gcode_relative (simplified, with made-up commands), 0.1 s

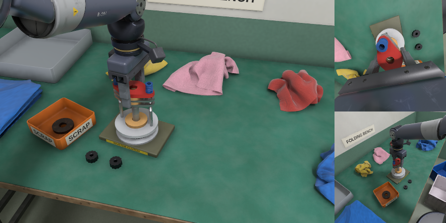R 570 -80 130, -1 -1 -100, -99 14 1, 58. Camera 37 -313 559, 74 21 -64, 27 -96 0

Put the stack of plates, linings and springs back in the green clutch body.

G91 G1 X-0.3 Y-0.1 Z-6.4 A0.0 B0.0 C0.0 S47.7
